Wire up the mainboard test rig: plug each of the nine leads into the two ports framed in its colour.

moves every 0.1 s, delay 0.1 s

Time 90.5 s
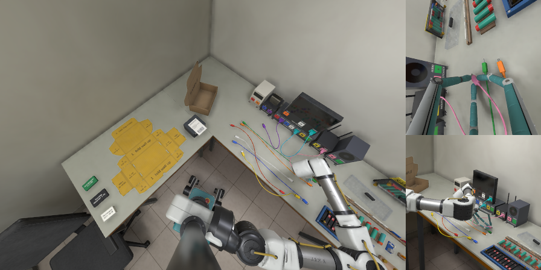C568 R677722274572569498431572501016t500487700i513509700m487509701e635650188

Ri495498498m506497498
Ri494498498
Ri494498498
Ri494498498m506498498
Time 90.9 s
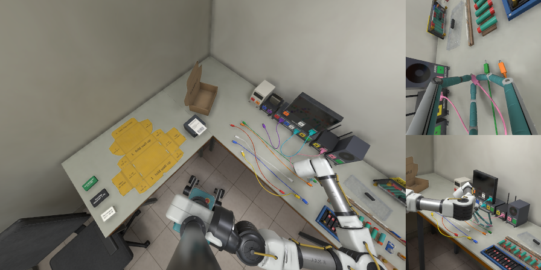C568 R677721274572569498431572501015t500487700i513508700m488507700e635650188

R502498500500498500500t500503499i494497498m507497497
R509498501500495501500t500507498i490495497m511494496
R517498502500490503500t500511496i485492494m516492494
R523498503500484505500
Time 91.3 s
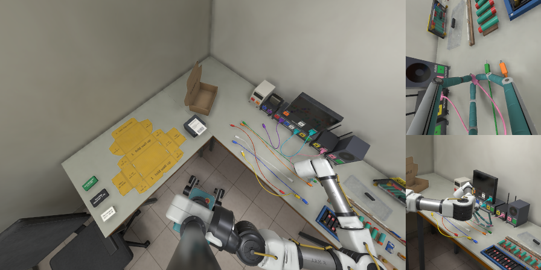C568 R678721274572570501430572499009t500493698i513505699m488504699e634650186

R525498503499480505500t500494502i497502500m502503500
R525497503500477504500t500491504i496503501
R524497504500476503500t500492503i495503500m503504500
R523497505501476502500t500499501m504502500
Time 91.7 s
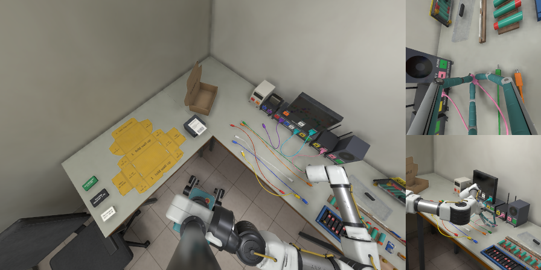C568 R686721276566574515428567482014t500488700i513506701m487506700e631652176

R522497506502476501500t500501499i494500498m505501499
R522498507502475500500i493500498m506500499
R522497509503475499500i493499498m507499498
R522497511503475498500m507498498
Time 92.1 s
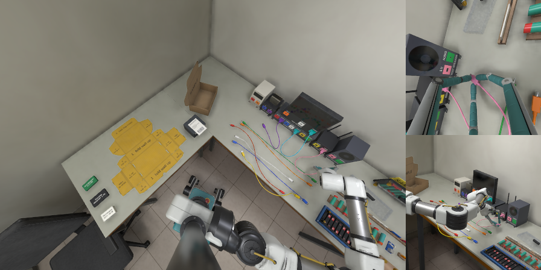C568 R693721280557575533434566464014t500488699i512507700m487508701e629653170

R521497514504477496500i493498498m508498498
R521498516504478495500i492498498m508497498
R520497519504483495500m509497497
R518496520503489497500i491498497m509497497
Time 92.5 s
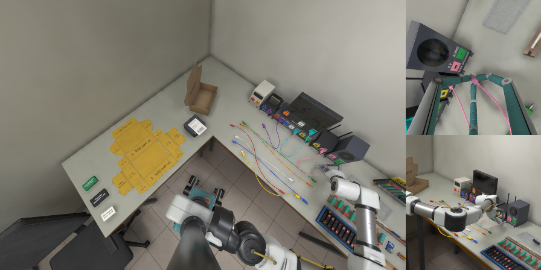C568 R700721286549572550448570451014t500488699i512507700m487507701e629654170

R514497519m510497497
R510497517i490498497
R506497513i490498497m511497497
hold
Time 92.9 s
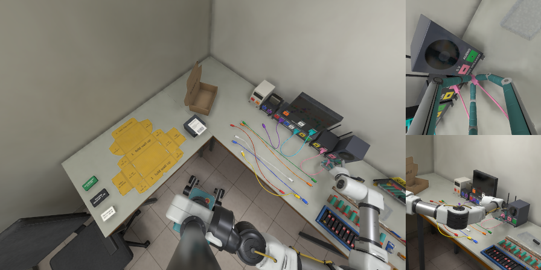C568 R705720292547570554452572449013t500488699i512506700m488506700e631653175

R500498503500500499500i489498497m512498496
Rm512498496
Ri488498496
Rm513498496
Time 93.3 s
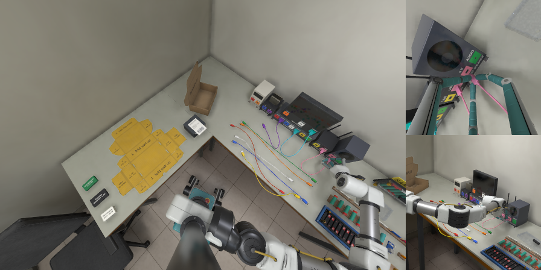C568 R706720294547570554453572449013t500488699i512506700m488506700e631653176

Ri487498496
hold
Ri486498496m514498496
R497498500m514498495
Ri485497495
Rm515498495
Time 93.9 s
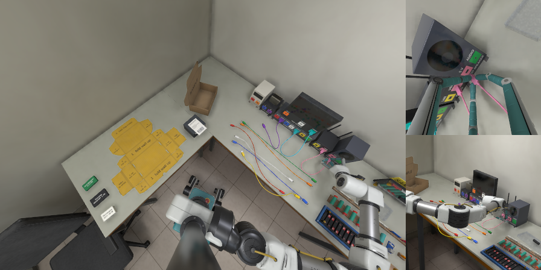C568 R706720294547570554453572449012t500488699i512506700m488505700e631653176

hold
R498498499i484497495
Rm516498495
Ri483497495
R501497501
R504497503i482497494m517498494
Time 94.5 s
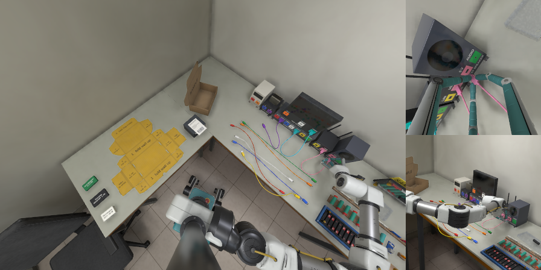C568 R706720294547569554453572449012t500488699i512506700m488506700e631653176

R506498504
R505498505m518498494
R504498505
R503498504i481497493
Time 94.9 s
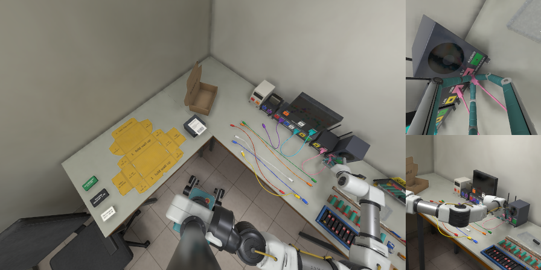C568 R708720295547570554453572449012t500488699i512506700m489506700e632653178

R502498503m519498494
Ri480497493
hold
hold
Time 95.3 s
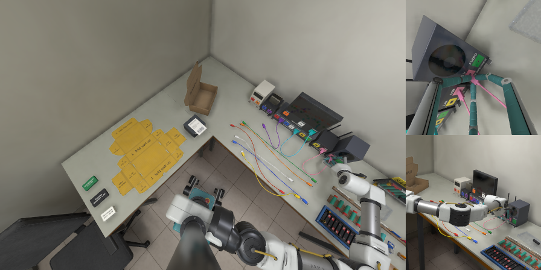C568 R709720296547570554453572449012t500488699i512506700m489507700e632653179

Ri479497493m520496493
Rm520495493
R499498502
R501497504500500501500i478497492m521495493
R502497506499501501500m521494493
R503497507
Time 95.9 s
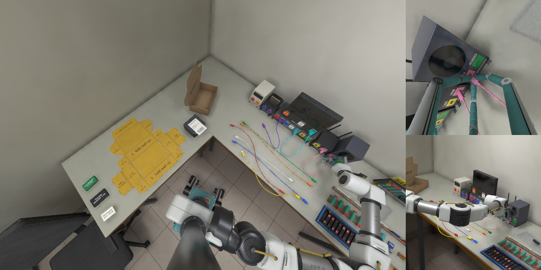C567 R710720296547570554452571448013t500488699i512506700m489508700e632653180

R503497508499501501500i477497492m521492492
R504497508i476495492m521491492
R504496509500501501500m521489492
R505497510500502500500i476493491m522487491
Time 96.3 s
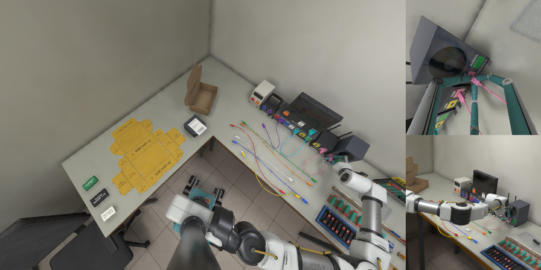C567 R711720297546572552451569448015t500488699i511509700m489511700e633653183

R505497511500502500500i476491491m522485491
R506497512500501500500m522484491
R505497511500501500500i474488490m522483490
R504496510i474487490m522481491
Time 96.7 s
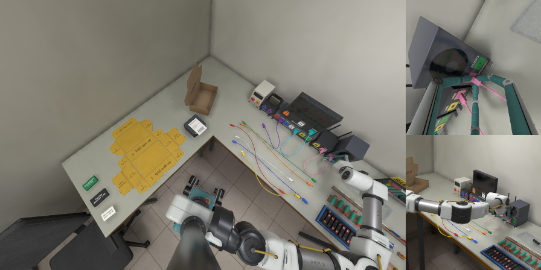C567 R712720299546573550449568448015t500490699i512511700m489512700e635652186

Rt500498501i474487490m522481490
Ri475487490m524483490
Rt500496502i475486490m525482490
Rt500495502
R503499507t500488502i480488491m520485490
R502499505t500484502i483490492m518486491
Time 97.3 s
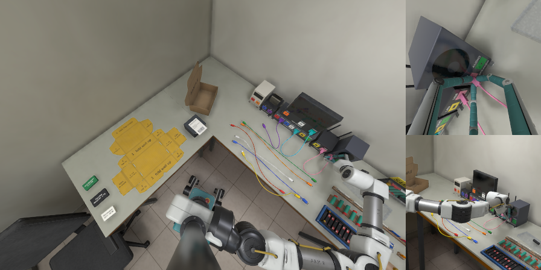C567 R713719299546574549448568447012t500492699i510509699m488508700e635652187

R500498503t500483502i484490492m517487491
R499497502t500482503i485492493m516489492
R499495501t500483503i486494494m516491493
R498494501t500483503i487496495m515493494
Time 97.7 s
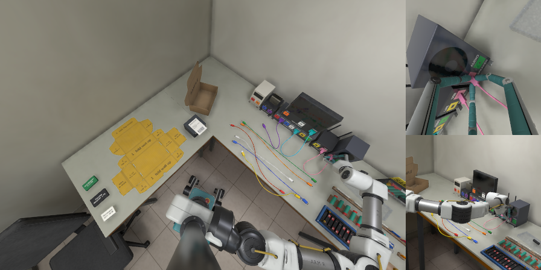C567 R711720298546574549448568448013t500486698i510504697m487503698e634652185

R497492500t500483504i489497496m515495495
R494487497t500483504i490499497m514496495
R490483493501501500500i490500497m513498496
R483481488500505502500t500484504i491501498m513499496
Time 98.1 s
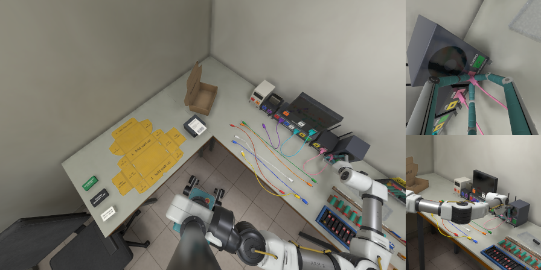C568 R710719297546573550449568448017t500481699i511504698m487503698e633652182

R477481483498509504500t500498501i497503500m505502499
R474485480496515506500t500507498i497500500m503501500
R476493482495519507500t500516495i497497499m501499500
R478495484495522507500t500506500i507503502m492504503
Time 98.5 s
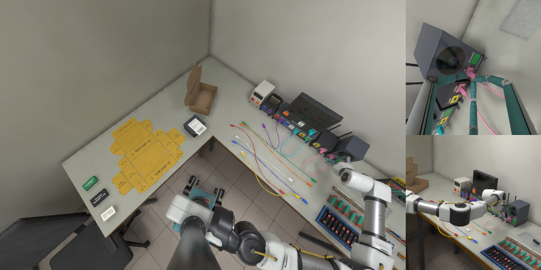C567 R704715292548576543440565453011t500480699i507505697m494504697e632652179

R479496484495524507500
R480496485495524506500
R481497487495524505500
R482498488495524503500
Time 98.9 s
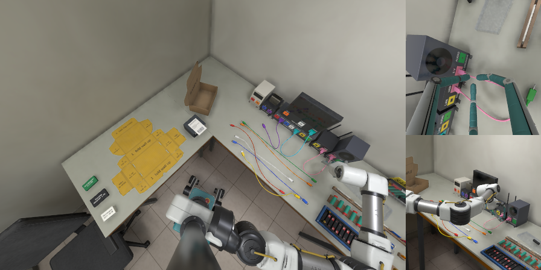C568 R697714285551582526425557468019t500484700i514508699m486508700e633650182

R482498488495525502500
R483497489496525501500
R483498489496525500500e505492525
R483498489496525499500
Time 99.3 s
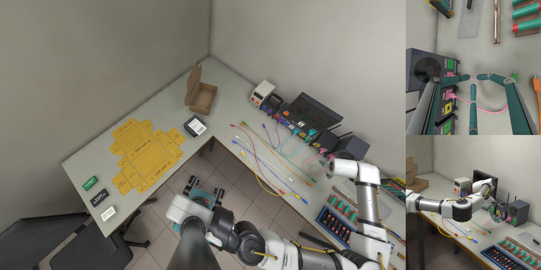C568 R692714280554584507417554487020t500484700i514509699m486508700e634649188

R483498489496525497500
R483498489496525496500
R483499489496524495500
R483499489496524494500
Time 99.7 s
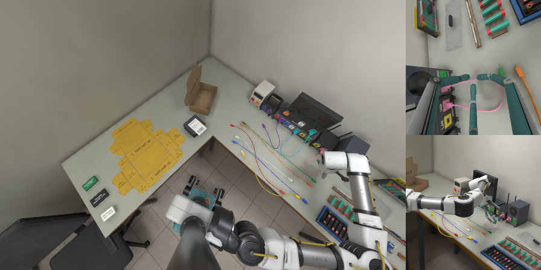C568 R687714275556582488418557509020t500484700i514509699m486508700e635647196

R482500488496524493500
R482500488497523492500
R481501487497523491500
R480502487497522490500
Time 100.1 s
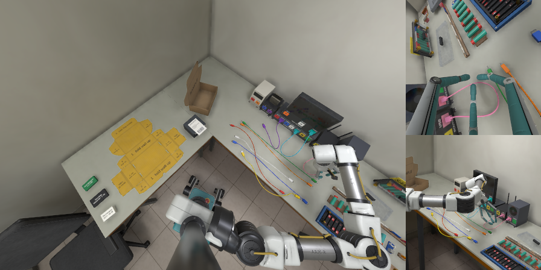C568 R682714270556577470428563527020t500484700i514509699m486508700e636646204

R480506490496522489500
R484511499497520488500
R489515506497517489500
R492517509498512491500
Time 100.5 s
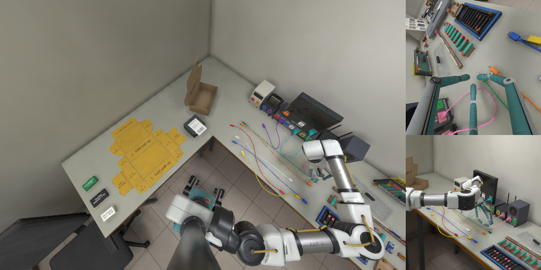C568 R676717267556569454444573540020t500484700i514509699m486508700e636648214

R493515508499508495500
R495509504499504497500
hold
hold
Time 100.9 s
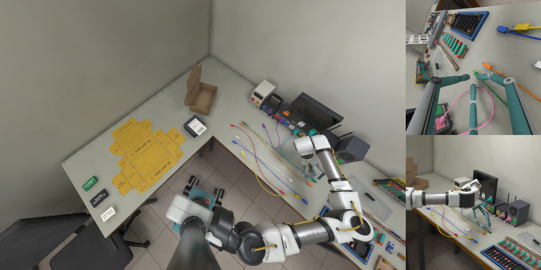C568 R675721269556564448453577544020t500484700i514509699m486508700e635650220

hold
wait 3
R500498500
hold
hold
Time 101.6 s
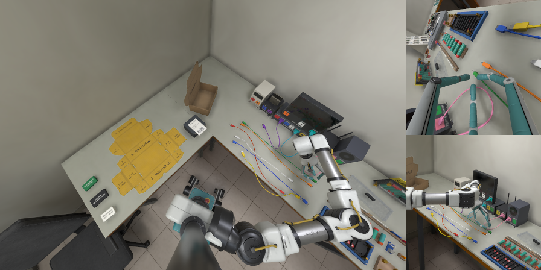C568 R675721269556564447453577544020t500484700i514509699m486508700e635650220

hold
R502500493501502500500
R506503487501503500500
R508508485501504500500e501501494
R507512487500504500500
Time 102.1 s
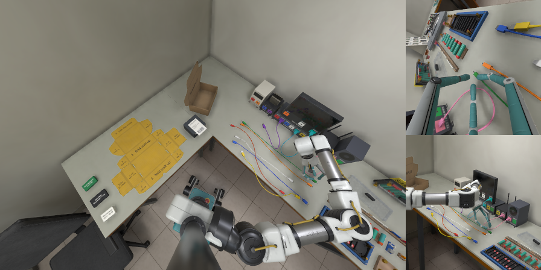C568 R676722267555565447454576545020t500484700i514509699m486508700e635650218

R504513492500503500500
R501512496
R499508498
Rt500504500i498498500m503498500
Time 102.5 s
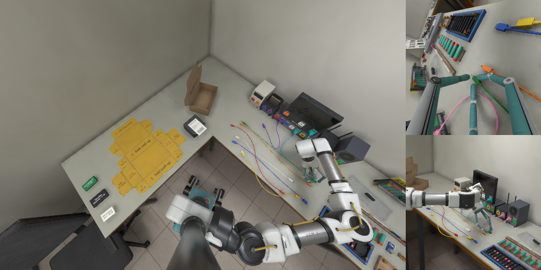C568 R678727264553565445455576547020t500484700i514509699m486508700e635651218

R499501499t500506500i496497500m505497500
R499500499
R499500499t500503499i497499499m503498499
Rt500501500i497499500
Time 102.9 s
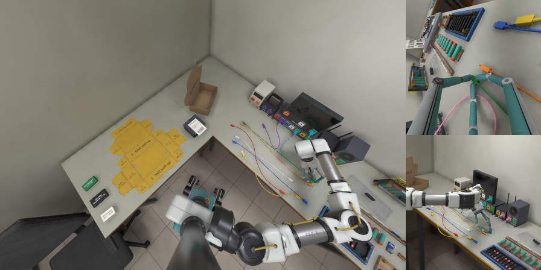C568 R678728264553565445455576547011t500489700i512506700m489505700e635651218

Ri497499500
Ri496499500m503500500
R499497500
R499496500i496499499m504500499
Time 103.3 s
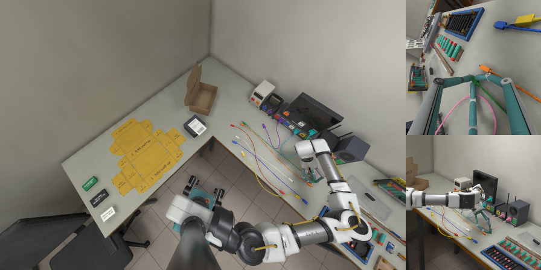C568 R678728264553565445455576547010t500490700i511505700m489505700e635651219

R499493499i495499499
R499490499m505500499
R498487499
R498485499
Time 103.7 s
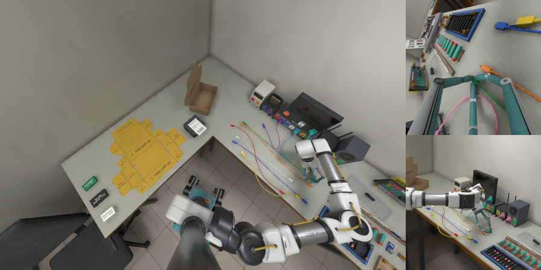C568 R678726264553565445455576547010t500490700i511505700m489505700e635651218

R498483500i494500498m506500498
R499482500
R499485500
Ri493499498m507499498
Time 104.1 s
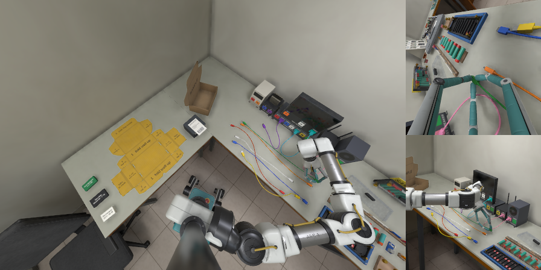C568 R678721264553565445455576547010t500490700i510506700m489506700e635649217

hold
hold
Ri493499497
Ri492498497m508499497
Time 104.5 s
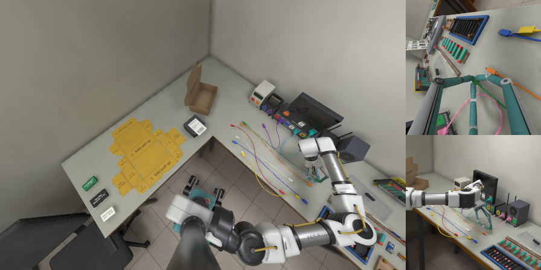C568 R678720264553565445455576547010t500490700i510506700m489506700e635649217

R502499498m508498497
R508499495500499501500m509498497
R515498492501495503500
R519498489502489507500
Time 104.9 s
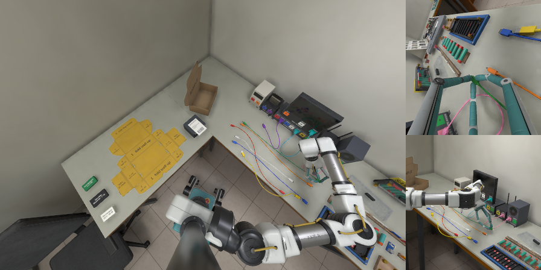C568 R679720263553565446454576546009t500490700i510505700m490505700e636649215

R520497488503484510500i491499497
R520497489504481511500m510498497
R519497491504479511500
R518497493504478510500
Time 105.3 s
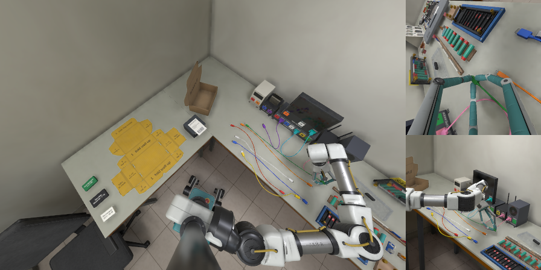C568 R686720261554572457439569539009t500490700i510505700m490505700e636648203

R517497494504478508500i490498497
R516498495503478507500m510498497
R515498497503477506500m511498497
R514498499503477506500
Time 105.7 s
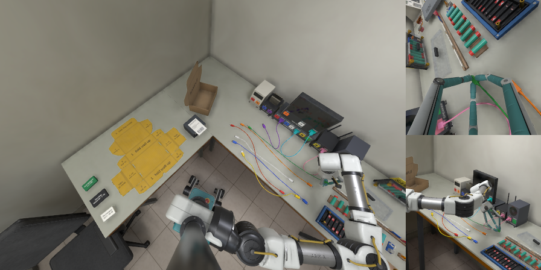C568 R692721260555579474424561525009t500490700i510505700m490505700e635649191

R513498500504477505500i489498497
R513498502504476504500
R512498504504476502500m511498497
R510498506504476501500m512498497
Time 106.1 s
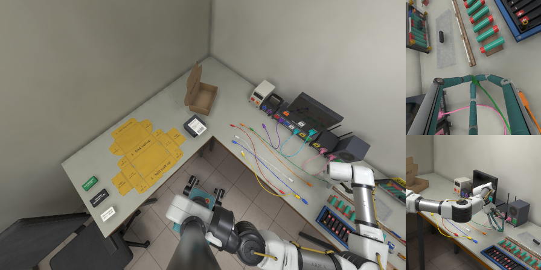C568 R697721262555583492417555505009t500490700i510505700m490505700e633651181

R508498508504476500500i488498497
R508498509504476499500
R508498509504477498500m512498496
R508499510504477497500i487498496
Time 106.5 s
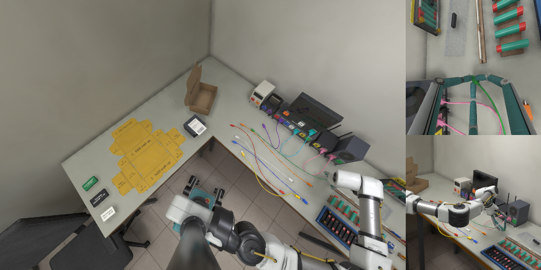C568 R701721266554583510418555485009t500490700i510505700m490505700e630652174

R507499510504477496500
R508499511504477494500m513498495
R509499511504477493500i487498495
R509499512504477492500
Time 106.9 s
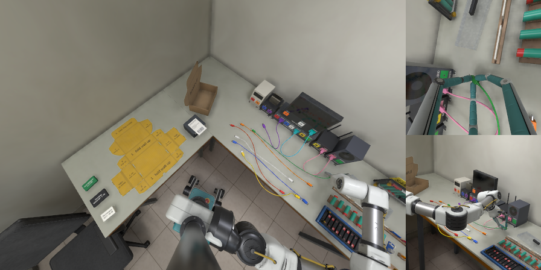C568 R704721271553580528427560467009t500490700i510505700m490505700e628653169

R511498514505477492500i486498495m513499495
R513498516505478491500
R514498517504482491500
R515497517
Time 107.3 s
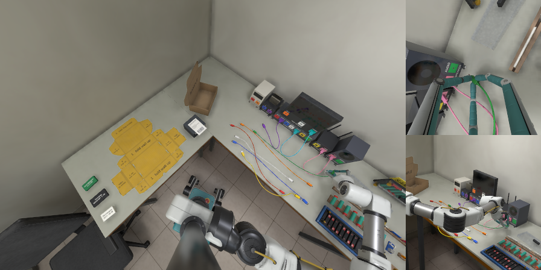C568 R708721277551574544443568453009t500490700i510505700m490505699e628654167

R513496517502494496500i486498495
R511496516m514498495
R507497512
R503497507i486498495
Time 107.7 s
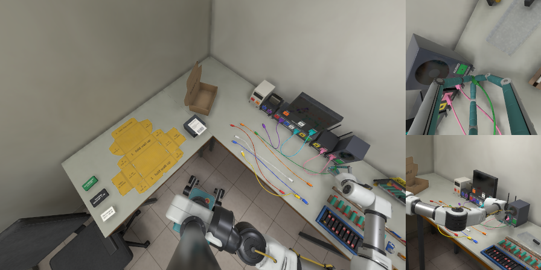C568 R712720283551571550450571450009t500490700i510505699m490505699e629653171

Ri485498495
Rm515499495
hold
hold
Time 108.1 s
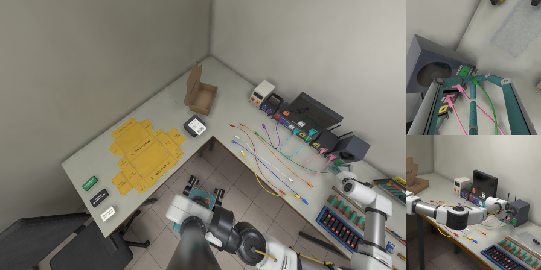C568 R713720284551570550450571450009t500490700i510505699m490505699e630653172

hold
hold
Rm516498495
Ri484498495
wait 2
R500497502
R503496506m517498495
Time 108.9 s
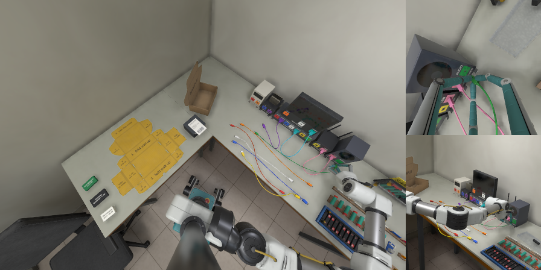C568 R713720284551570550450571450009t500490700i510505699m490505699e630653172

R505496508
R505496508
R505497507i483497495
R504497505
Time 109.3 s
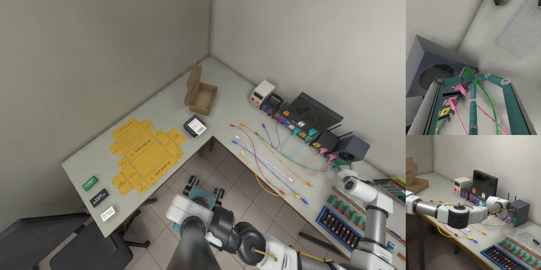C568 R715719287551570550450571450009t500490700i510505700m490505700e631653176

R502498503m518498495
hold
hold
R500498502
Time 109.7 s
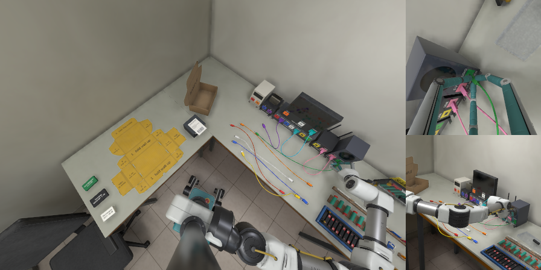C568 R717719287551570550450571450009t500490700i510506700m490506700e631653177

R502498504501501499500i482497494m518497494
R503498505
R504499506502500498500m518496493
R505499506i482495493
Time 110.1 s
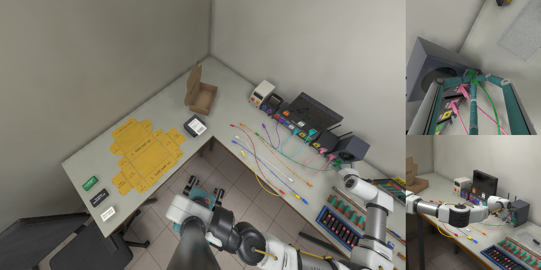C567 R718719289552569550450572451010t500490700i509507700m490507700e632653178

R505500506502500498500m519495493
R505498506i482493493
R506499508502501498500m519493493
R506499509i482491493m519491493e504497511
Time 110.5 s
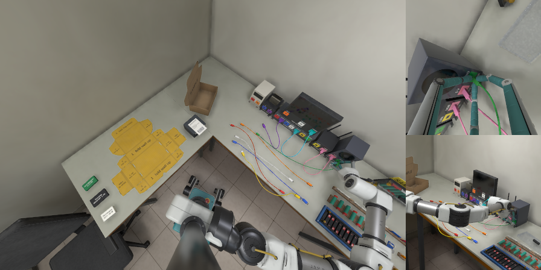C567 R720719290552568551451573452012t500490700i510509700m491511700e633653179

R507499509502500498500i482490493m518489493
R506499509502500498500i481489493m518487493
R506499508i481487493
Ri481486493m519485493
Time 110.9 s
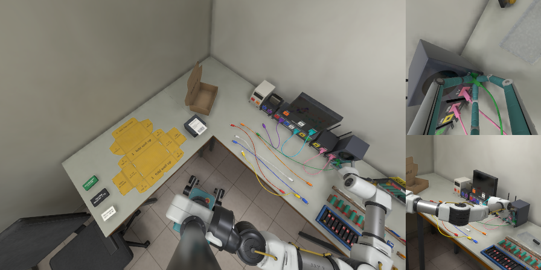C567 R721719291553567551452574453010t500492699i509509699m490510700e634653181

Rt500498500i482487493m520485492
Rt500496501i482486493m520485492
Rt500496501m521484492
R503498505t500489501i488489494m515487493
R501499504t500487501i490490494m514488493
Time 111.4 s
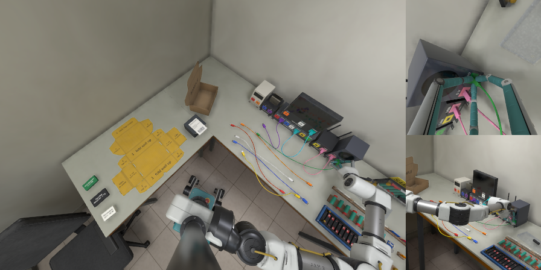C567 R721720291553567551452574453009t500491698i508507699m489508699e634653181

R499499503t500486501i491490495
R498498502t500486502i492492496m513490494
R497497501t500487503i493494497
R497497500t500488503i494496497m511493495
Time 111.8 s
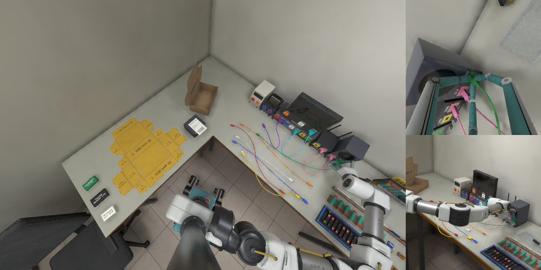C567 R720721290553567551452574453011t500485698i509503697m489503698e633653179

R495494499t500488503i494497498m511495496
R491488497t500489503i495499498m510497496
R485483495t500490503i496501499m509498497
R476481493500498500500t500492503i496502499m508500497
